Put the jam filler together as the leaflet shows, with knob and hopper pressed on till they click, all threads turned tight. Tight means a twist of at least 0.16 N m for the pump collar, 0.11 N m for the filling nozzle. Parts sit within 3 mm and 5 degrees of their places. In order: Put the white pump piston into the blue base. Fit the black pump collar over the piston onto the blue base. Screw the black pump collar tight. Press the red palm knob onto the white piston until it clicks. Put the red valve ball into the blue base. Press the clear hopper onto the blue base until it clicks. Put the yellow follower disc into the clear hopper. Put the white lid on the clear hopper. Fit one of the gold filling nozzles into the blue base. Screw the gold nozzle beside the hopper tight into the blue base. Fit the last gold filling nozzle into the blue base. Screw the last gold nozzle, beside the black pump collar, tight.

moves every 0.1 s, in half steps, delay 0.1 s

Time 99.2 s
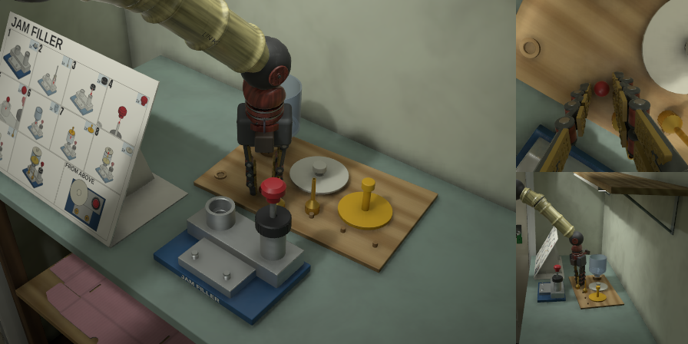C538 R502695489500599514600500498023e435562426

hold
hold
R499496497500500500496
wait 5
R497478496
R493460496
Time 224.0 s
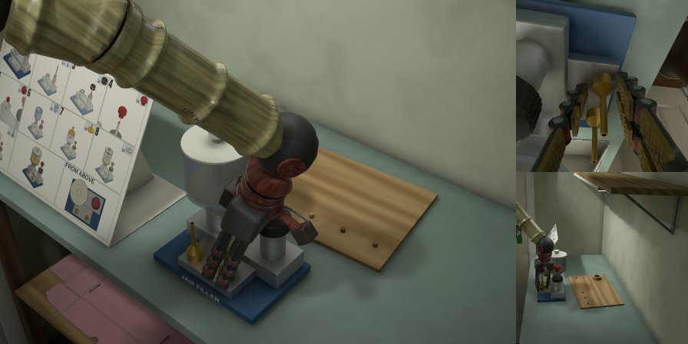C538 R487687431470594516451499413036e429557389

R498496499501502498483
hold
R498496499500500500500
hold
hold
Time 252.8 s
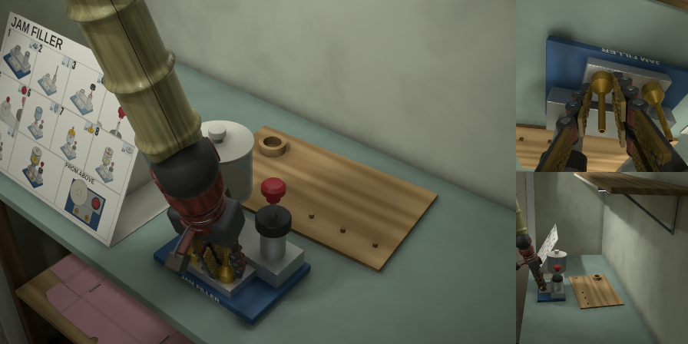C538 R488687431517594530412501547025e438525395

R492498498501588503500
R489498499501580503500
R488498498503568504500
R484498496501544503500e477516513
R484498496501520503500
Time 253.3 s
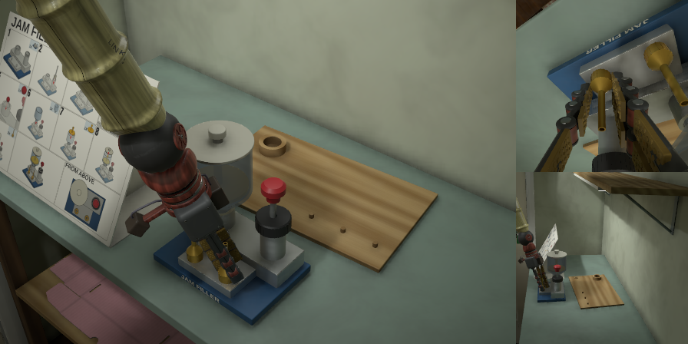C538 R489687431533594512467500594024e420530398

hold
R485498499501502503490
hold
hold
R485498499501512503500
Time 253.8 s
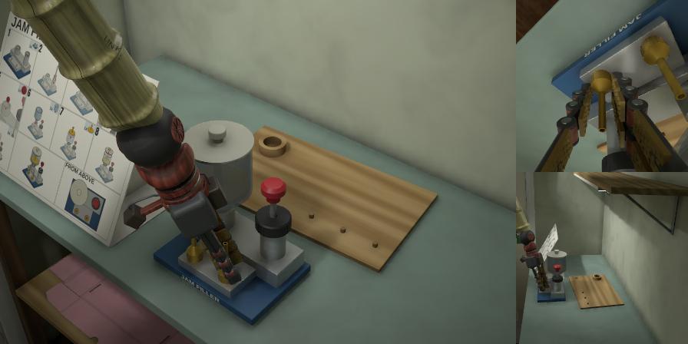C538 R488687431533594509475500597024e419531398

R487498500501530503500
R487498500502532501500
R485498499502520501500
R484498501
hold
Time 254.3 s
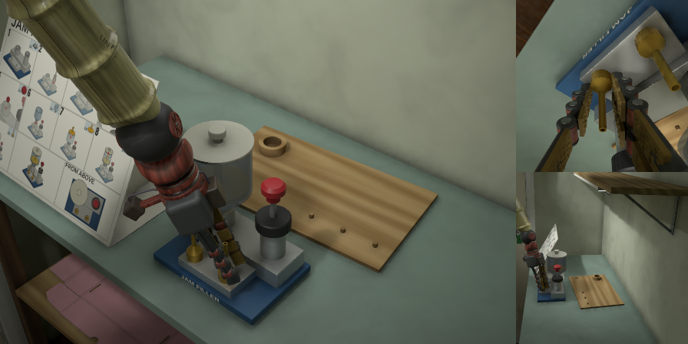C538 R488687431535594504492499600024e416533399

R484498501498502504516
hold
hold
R484498501499500502500
hold
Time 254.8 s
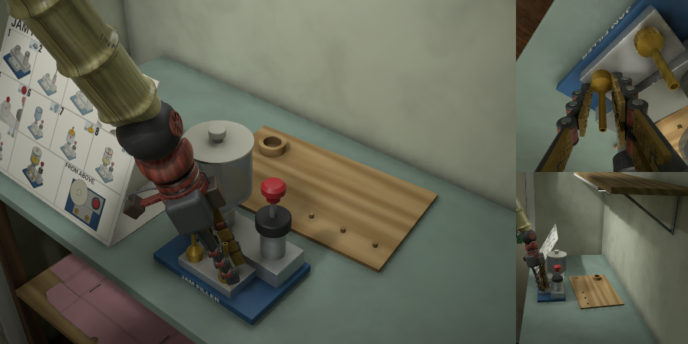C538 R488688431534594503493499600027e416532399

hold
hold
hold
hold
R496490495
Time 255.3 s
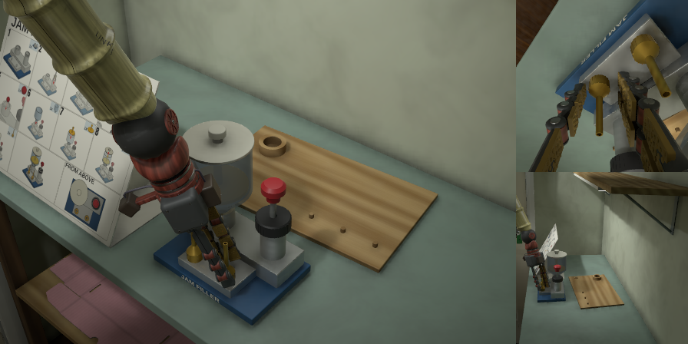C538 R487688431534594503493500600040e416532400

R491476495
R484456496
R477436497500500500520
R471422494
R464412490
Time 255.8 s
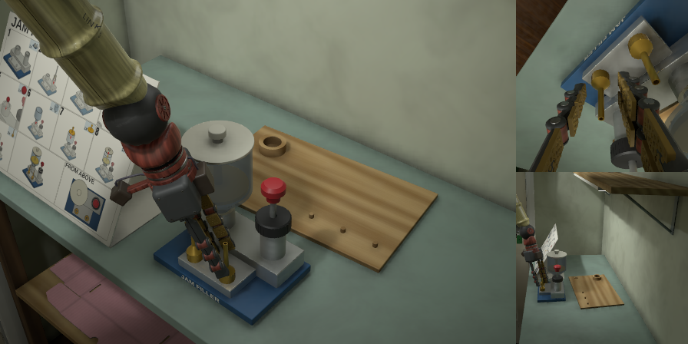C538 R483677431534594503492499600040e410521397

R454422476
R441444458
R438458450
R445456455
R459458470
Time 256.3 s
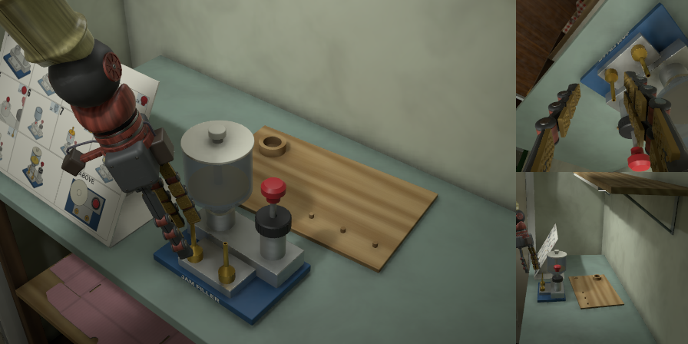C538 R470660423534594503492499600060e396506388

R474468482
R487482491
R496492495e507492504
R497498496e512496507
hold
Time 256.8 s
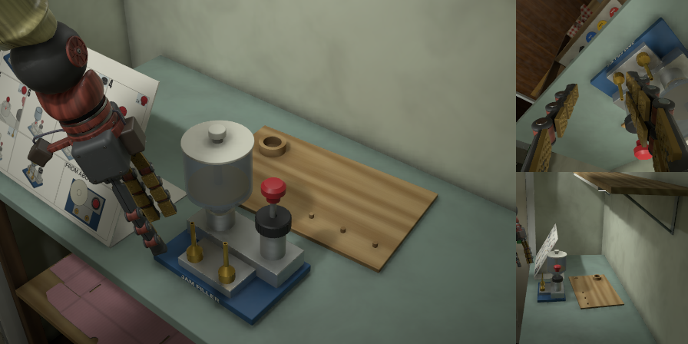C538 R465655420534594503493500600060e393501386

hold
hold
hold
hold
R500496496
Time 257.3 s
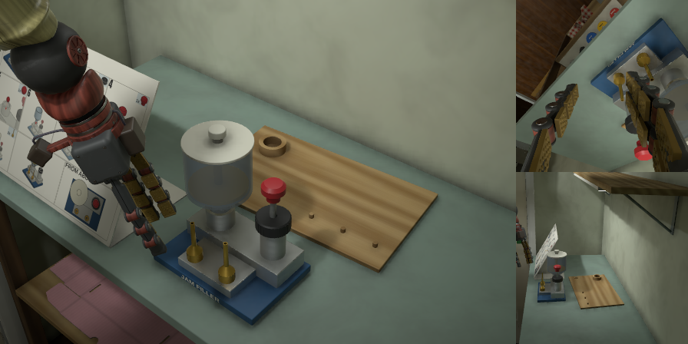C538 R465655419534594503493500600060e393501386

hold
hold
hold
hold
hold
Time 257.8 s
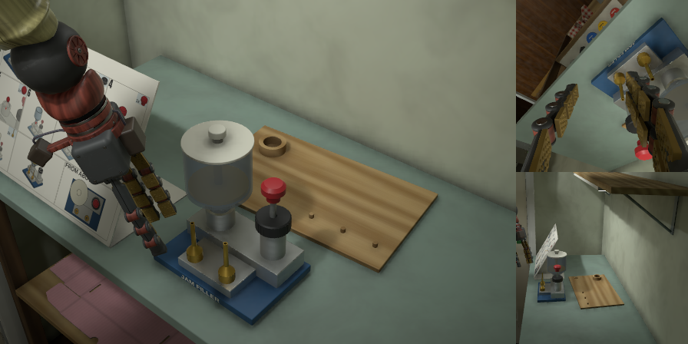C538 R465655419534594503493500600060e393501386

hold
hold
hold
hold
hold
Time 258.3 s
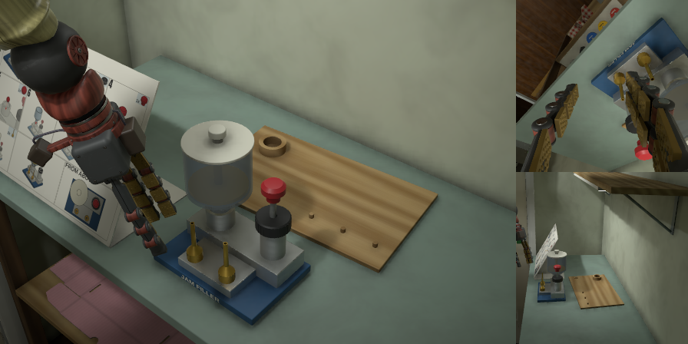C538 R465655419534594503493500600060e393501386

done
